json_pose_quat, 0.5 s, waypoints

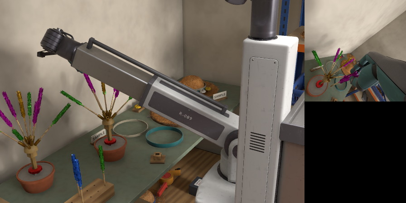R 716 50 1268, -4 -36 -93, 38 -87 31, 7, tips 14 35 122, 24 55 121, 6 59 123, -8 31 72, -18 31 65. Base. Camera -310 1002 1696, 54 -75 -40, -82 -57 -5
{"arm": {"position": [0.716, 0.050, 1.268], "rotation": [0.174, 0.965, 0.188, -0.055], "gripper": 0.007, "thumb": [0.014, 0.035, 0.122], "index": [0.024, 0.055, 0.121], "middle": [0.006, 0.059, 0.123], "ring": [-0.008, 0.031, 0.072], "little": [-0.018, 0.031, 0.065]}, "base": [0.000, 0.000, 0.000]}

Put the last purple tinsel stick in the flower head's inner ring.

{"arm": {"position": [0.732, 0.028, 1.269], "rotation": [0.195, 0.964, 0.170, -0.062], "gripper": 0.004, "thumb": [0.015, 0.037, 0.122], "index": [0.023, 0.054, 0.121], "middle": [0.006, 0.057, 0.123], "ring": [-0.008, 0.030, 0.072], "little": [-0.017, 0.031, 0.067]}}
